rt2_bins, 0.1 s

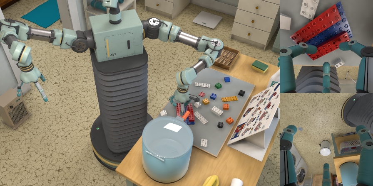R 323 -477 339, 0 0 -100, 0 100 0, 142, tips 0 -82 147, 71 41 147, -71 41 147. L 418 267 64, 2 -1 -100, 96 -27 2, 53, tips 0 41 139, 27 -16 133, -28 -16 132. Base. Camera 1474 -262 1426, -66 18 -73, 28 96 -1

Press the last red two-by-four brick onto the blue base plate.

0 128 128 128 128 128 128 0 128 128 128 128 128 128 128 128 128 116 140 132 127 129 134 163 128 123 125 128 128 128 128 128 128 128 128 128
